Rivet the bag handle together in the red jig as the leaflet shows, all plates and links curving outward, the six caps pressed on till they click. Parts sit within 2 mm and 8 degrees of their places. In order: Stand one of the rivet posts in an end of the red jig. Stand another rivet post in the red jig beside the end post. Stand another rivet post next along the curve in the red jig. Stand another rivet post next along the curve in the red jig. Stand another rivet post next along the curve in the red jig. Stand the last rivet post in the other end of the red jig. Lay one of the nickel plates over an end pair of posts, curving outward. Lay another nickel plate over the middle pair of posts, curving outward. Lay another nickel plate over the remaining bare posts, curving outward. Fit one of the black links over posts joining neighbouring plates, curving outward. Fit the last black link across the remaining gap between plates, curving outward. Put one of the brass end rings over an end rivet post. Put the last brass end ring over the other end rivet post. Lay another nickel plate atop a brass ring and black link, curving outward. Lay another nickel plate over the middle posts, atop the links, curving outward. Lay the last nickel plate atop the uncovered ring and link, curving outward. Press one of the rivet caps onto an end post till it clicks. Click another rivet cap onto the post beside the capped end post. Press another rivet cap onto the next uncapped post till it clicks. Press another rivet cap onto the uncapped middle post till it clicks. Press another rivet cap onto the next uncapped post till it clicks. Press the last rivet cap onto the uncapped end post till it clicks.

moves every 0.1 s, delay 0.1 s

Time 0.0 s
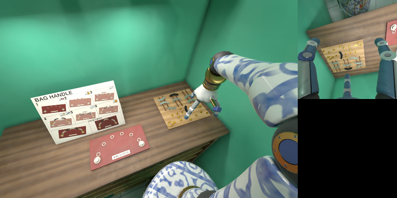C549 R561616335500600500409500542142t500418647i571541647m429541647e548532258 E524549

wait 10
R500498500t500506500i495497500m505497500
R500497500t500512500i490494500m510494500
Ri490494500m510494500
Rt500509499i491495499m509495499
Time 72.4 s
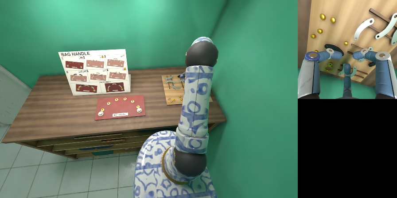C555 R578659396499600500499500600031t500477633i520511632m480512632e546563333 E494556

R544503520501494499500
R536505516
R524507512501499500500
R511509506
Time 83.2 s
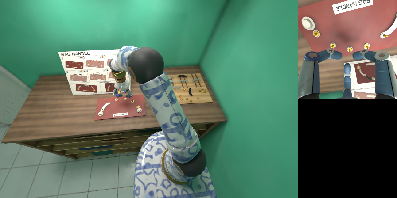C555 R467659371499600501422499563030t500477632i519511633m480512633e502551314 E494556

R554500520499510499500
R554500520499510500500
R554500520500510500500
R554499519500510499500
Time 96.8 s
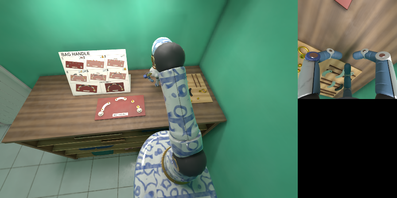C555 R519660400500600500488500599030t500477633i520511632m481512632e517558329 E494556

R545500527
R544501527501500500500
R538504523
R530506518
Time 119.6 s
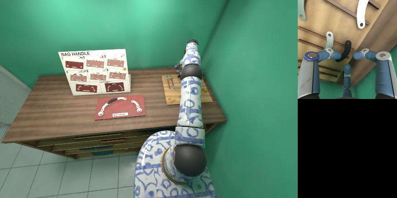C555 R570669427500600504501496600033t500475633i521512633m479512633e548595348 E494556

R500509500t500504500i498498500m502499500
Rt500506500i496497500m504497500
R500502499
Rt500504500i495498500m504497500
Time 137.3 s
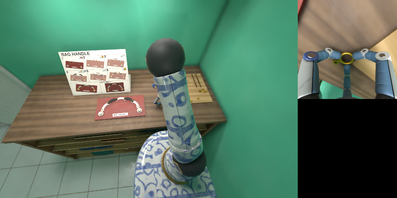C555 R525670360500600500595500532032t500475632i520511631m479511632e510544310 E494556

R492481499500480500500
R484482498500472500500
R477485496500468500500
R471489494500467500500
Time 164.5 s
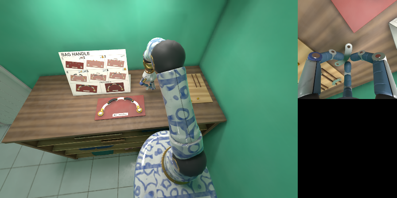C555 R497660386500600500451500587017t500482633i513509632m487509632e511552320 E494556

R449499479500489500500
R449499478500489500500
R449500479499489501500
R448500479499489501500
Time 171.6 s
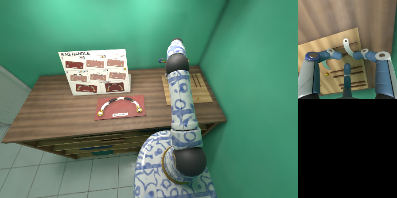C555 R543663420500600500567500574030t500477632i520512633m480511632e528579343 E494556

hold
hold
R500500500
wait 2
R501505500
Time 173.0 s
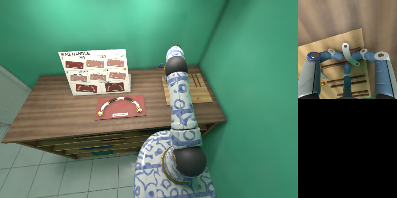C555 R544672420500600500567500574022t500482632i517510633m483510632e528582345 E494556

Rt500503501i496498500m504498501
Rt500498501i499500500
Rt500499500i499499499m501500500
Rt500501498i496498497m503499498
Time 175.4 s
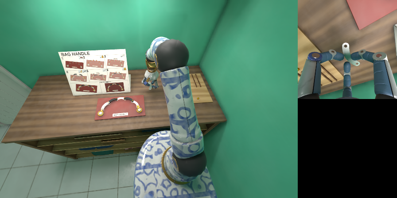C555 R502660388500600501432500574019t500482632i516509633m486507632e515552321 E494556

R459499483499467500500
R458500485499467500500
R457500487499467501500
R457500489499467501500
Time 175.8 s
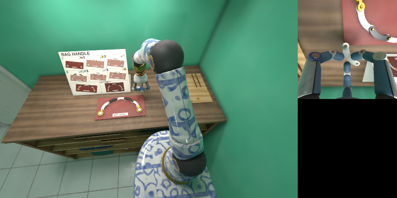C555 R484660381500600500405500532019t500482632i516509633m486507632e511552320 E494556

R457500490500467501500t500501500i496496497m502501500
R457500489500467500500
R458500490500467500500
R460501490500468501500e484509502
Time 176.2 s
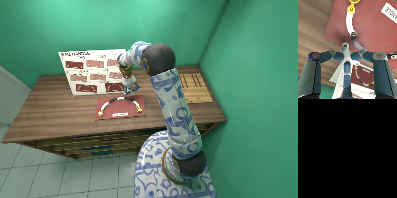C555 R465660377501600500402501483019t500482632i516509632m486508632e505555321 E494556

R463504491500469501500
R467507492500471501500
R478512495500480501500
R489515497501490501500
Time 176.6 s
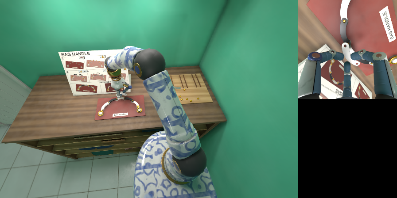C555 R452663374500600500416500445019t500482632i516508632m486508632e500561323 E494556

R496513498501496500500i496497497
R499508499500499500500
R500504501
R501503500m501502500
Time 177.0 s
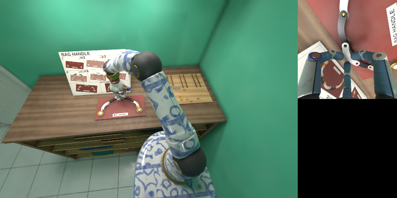C555 R451667374500600500418500442019t500482632i516508632m486508632e498563324 E494556

hold
hold
hold
R500501500500501500500
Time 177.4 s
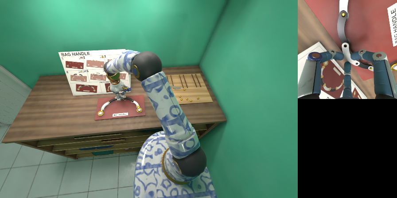C555 R451668374500600500418500442020t500482632i516508632m485509632e498563324 E494556

R500504500500502500500
R500505500
R500506500
R501506500
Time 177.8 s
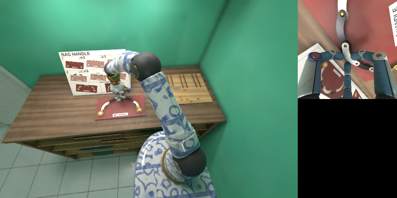C555 R451670374500600500417500444020t500482632i516508632m485509632e498564325 E494556

R501506500i496498498m502500499
R500504500
Rt500502499m502498498
hold
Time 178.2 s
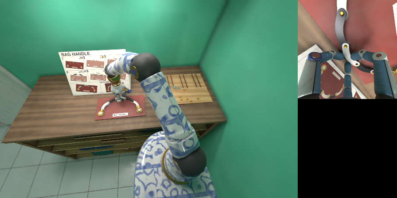C555 R451671374500600500417500444019t500482632i516508632m486509633e497565325 E494556

hold
Rt500501499i498499499m501499499
Rt500499500i500499500m500501500
Ri501500500m499501500
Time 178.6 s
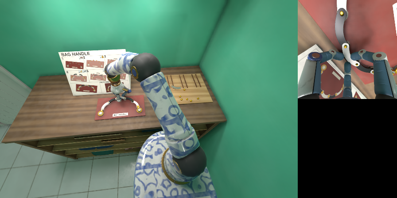C555 R451671374500600500417500444019t500482632i516508632m486509632e497565325 E494556

Rt500498500i502501500m498501500
Rt500497500i503502500m497502500
hold
Rm497502500
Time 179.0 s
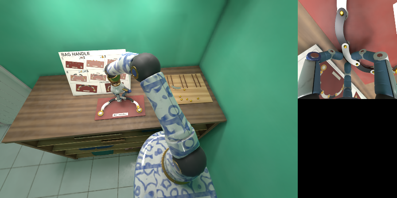C555 R451672374500600500417500444026t500479632i518510632m483511632e497565325 E494556

Rm498501500
R501498500i501501500
R501495500
R500489500m499499500
R500482500
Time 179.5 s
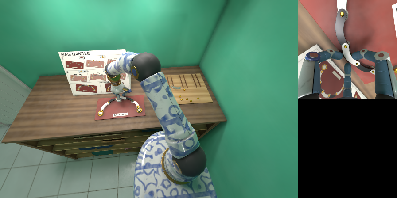C555 R451670374500600500417500444028t500478632i519511632m481512632e498563324 E494556

R504480500500503500500t500499500i501501500m499500500
R512481501500507500500
R520485502499515500500
R526490502498524500500
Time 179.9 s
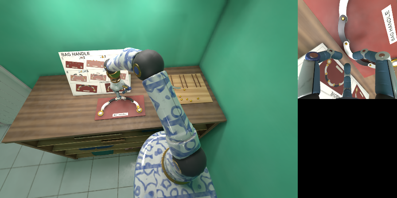C555 R454662374500600500413500450030t500478632i520511632m480511633e502558322 E494556

R530494503498530500500
R533496504497533500500
R536497504497534500500
R537499503497534499500
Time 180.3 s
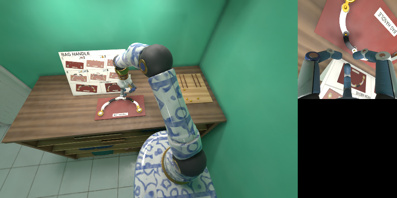C555 R467660375498600497400498494030t500477632i520512632m480511633e507553320 E494556

R537499503497534499500
R537500504497534500500
R537500505498534500500
R537500504498534500500
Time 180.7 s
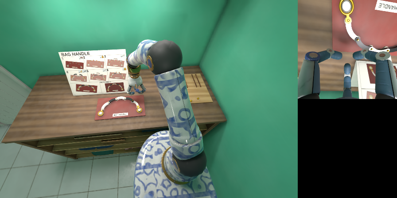C555 R483660376496600495410499544030t500477632i520512632m480511633e513550319 E494556

R537500504497534499500
R537499506497533500500
R537500507498533500500
R537500507498534500500
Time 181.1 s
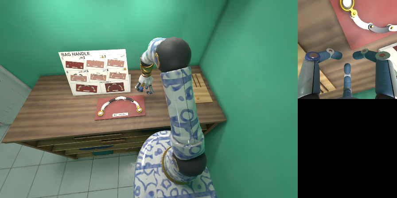C555 R499660378493600494443501582030t500477632i520512632m480511633e518549319 E494556

R537500508498534499500
R536500509498534499500
R536500510498534500500e505503505
R536500511498533500500
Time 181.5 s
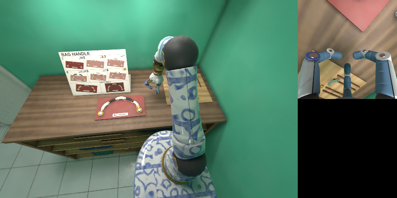C555 R515660382490599495491504599030t500477632i520512632m480511633e521549320 E494556

R536500511498533500500
R536500512498534500500
R535500512498534500500
R535500511498534500500
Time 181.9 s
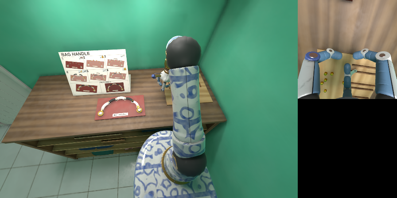C555 R530660387488599497540507591030t500477632i520512632m480511633e525552324 E494556

R535500511498534500500
R534501511498534500500
R531502511498531499500
R527503509499528499500
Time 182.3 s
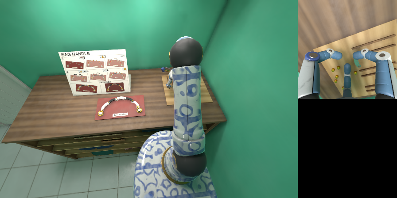C555 R545660391487599500580511560030t500477632i520512632m480511633e528556328 E494556

R521505507499521500500
R513508504500511500500
R507509502500504500500
R502507500
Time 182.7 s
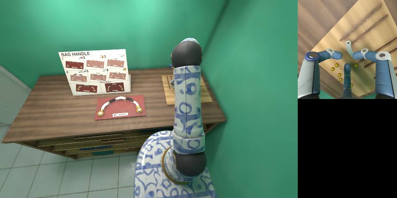C555 R553663394487599502592511537030t500477632i520512632m480511633e530559331 E494556

R500504500
R500502500
R500501500
hold
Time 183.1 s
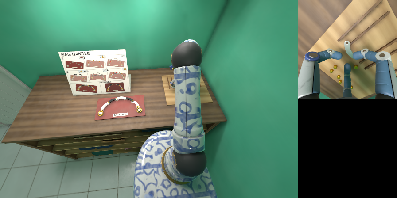C555 R553664394487599502592511537030t500477632i520512632m480511633e530559331 E494556

hold
hold
R500505500
R501511500
R501516500
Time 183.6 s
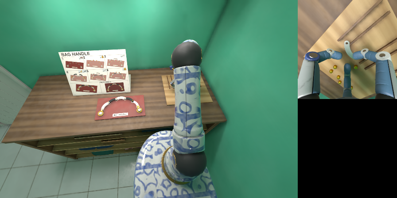C555 R553666394487599502592511537030t500477632i520512632m480511633e531560332 E494556

R500517499
R500514499
R500509499t500503500i498499500m502499500
R500505500t500505500i496498500m504498500
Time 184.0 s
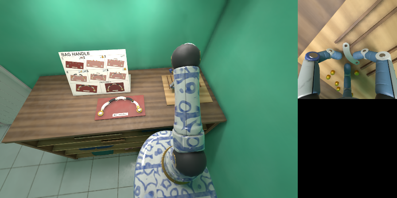C555 R553673394487599502592511537030t500477632i520512632m480511633e531563334 E494556

hold
Rt500504500i496498500m504497500
R501500500t500503500i496498500m504497500
Rt500503500i496498500m504497500
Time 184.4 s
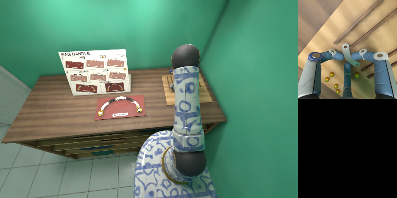C555 R553673394487599502592511537020t500483632i516509632m484509633e531563335 E494556

Rt500498500i501500500m502499500
Rt500500499i498499498m502499498
Rt500501498i496498497m503499497
Rt500503499m504499498
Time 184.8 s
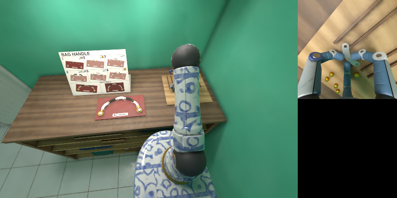C555 R554673394487599502592511537018t500483632i516509632m486507632e531563335 E494556

hold
hold
hold
R500499500m503499498
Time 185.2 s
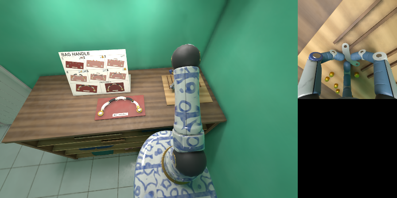C555 R554673394487599502592511537017t500484632i515509632m487507632e531563335 E494556

R500493500
R500486500
R500484500
R500487500
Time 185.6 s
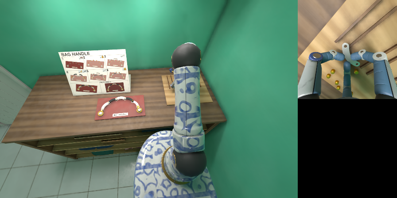C555 R554669394487599502592511537017t500484632i515509632m487507632e531561333 E494556

R500493500
hold
hold
R500496500
R499491500
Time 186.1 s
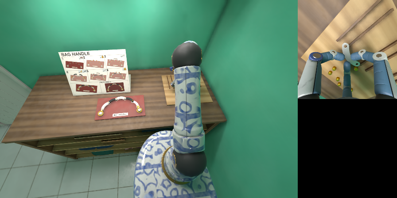C555 R553667394487599502592511537017t500484632i515509632m487507632e531560332 E494556

R495486498501499499500
R489484495501495499500
R481487491501484500500
R474492489501474499500
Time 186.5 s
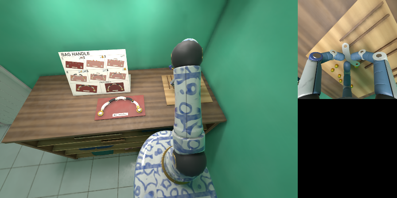C555 R550661392488599503590510543017t500484632i515509632m487507632e529555328 E494556

R468496487501469499500
R465498485501467499500e487490488
R463499484502465499500
R461499483502465499500
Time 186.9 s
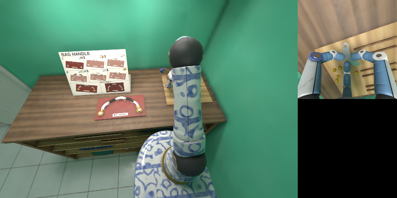C555 R536660386489599500561507579017t500484632i515509632m487507632e524551322 E494556

R461499483501466499500
R461499483501466499500
R461500483501466499500m503500499
R461500483502466499500
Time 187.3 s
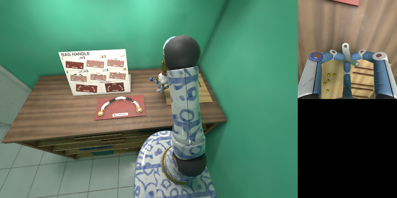C555 R519660379492600498513504599017t500484632i515509632m487507632e520547317 E494556

R460500483502466499500
R460499483501466500500
R461499483501466500500
R462500482502466499500
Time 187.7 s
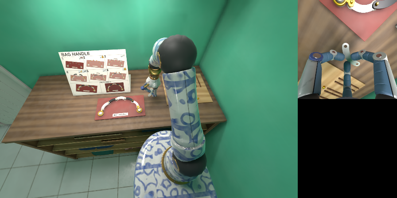C555 R502660372495600497463501593017t500484632i516509632m487507632e515545313 E494556

R462501483502466499500
R464502484502466499500
R468505486502466499500
R472507487502468499500
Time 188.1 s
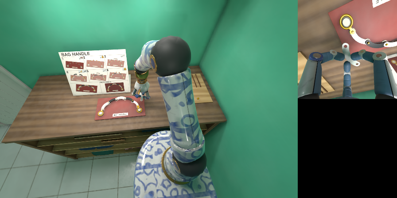C555 R487661365499600499422500562017t500484632i516509632m487507632e511545310 E494556

R482512491501474500500
R491515496501482500500
R497513499500491500500
R500508500
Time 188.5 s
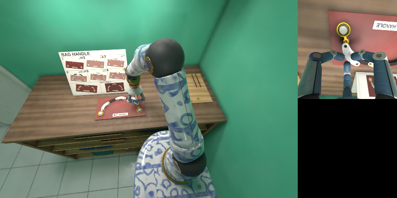C555 R480666362500600500405500532017t500484632i516509632m487507632e509547313 E494556

R501504500
R500502500
R500501500
R500500500501500500500
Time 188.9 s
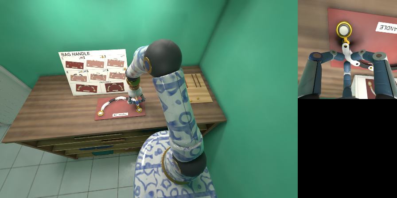C555 R480668362500600500405500532017t500484632i516509632m487507632e509548314 E494556

hold
hold
R500502499i495498497m503500499
R500504498500501500500
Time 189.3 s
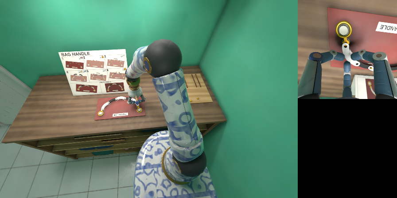C555 R480668362500600501405500531017t500484632i516509632m487507632e508548313 E494556

R500504499
R500505500
R501506500
R500506500
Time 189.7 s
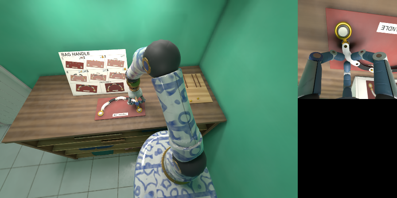C555 R480670362500600501405500532017t500484632i515509632m487507632e508549314 E494556

R500504500
hold
hold
Rt500500499i497499498m502501499
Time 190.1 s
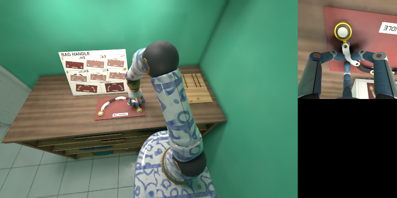C555 R480672362500600501405500532017t500484632i515509632m487507632e507549315 E494556

Rt500500499i499499500m501500500
Rt500499500i501500500m499500500
Rt500499500i501501500m499501500
Rt500498500i502502500m498502500
